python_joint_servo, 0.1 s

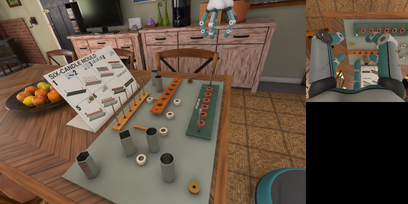R joints 8 35 85 0 61 -55, 658 -88 298, -1 0 -100, 69 72 -1, 84, tips 0 -56 147, 44 -14 147, 27 38 147, -27 38 147, -44 -14 147. Torso joints 756. Base. Camera 468 666 455, 52 -64 -56, -82 -56 -12
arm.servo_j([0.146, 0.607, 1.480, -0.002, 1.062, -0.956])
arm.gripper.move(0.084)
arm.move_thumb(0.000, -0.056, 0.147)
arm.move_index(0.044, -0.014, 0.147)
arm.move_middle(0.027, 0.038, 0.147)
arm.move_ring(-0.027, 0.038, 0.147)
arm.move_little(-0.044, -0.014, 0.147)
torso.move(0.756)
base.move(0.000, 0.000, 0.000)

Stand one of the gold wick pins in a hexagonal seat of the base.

arm.servo_j([0.085, 0.709, 1.338, -0.005, 1.095, -0.754])
arm.gripper.move(0.063)
arm.move_thumb(0.000, -0.046, 0.147)
arm.move_index(0.034, -0.010, 0.147)
arm.move_middle(0.020, 0.028, 0.147)
arm.move_ring(-0.020, 0.028, 0.147)
arm.move_little(-0.033, -0.010, 0.147)
